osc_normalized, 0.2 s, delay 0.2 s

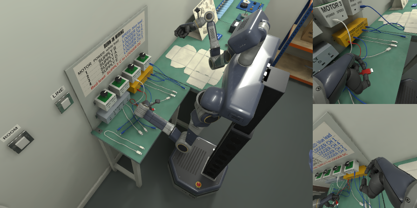R 489 -323 372, 11 87 -48, 93 -26 -26, 6, tips 17 32 106, 18 63 108, 6 43 74, -10 40 66, -21 39 60. L 433 112 81, -29 -28 -92, -78 62 6, 5, tips 18 -33 106, 21 -60 108, 7 -45 63, -10 -43 56, -22 -42 51. Base. Camera 37 769 1216, 28 -52 -81, -86 -51 2

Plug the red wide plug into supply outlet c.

[0.000, 0.000, 0.000, 0.000, 0.000, 0.000, 0.86, 0.000, 0.000, 0.000, 0.000, 0.000, 0.000, 0.000, 0.000, 0.000, 0.000, 0.000, 0.000, 0.000, 0.000, 0.000, 0.083, 0.081, 0.032, 0.015, 0.004, 0.373, 1.00, 0.002, 0.008, 0.003, -0.004, -0.009, 0.010, 0.000, 0.000, 0.000, 0.000, 0.000, 0.000, 0.000, 0.000, 0.000, 0.000, 0.000, 0.000]
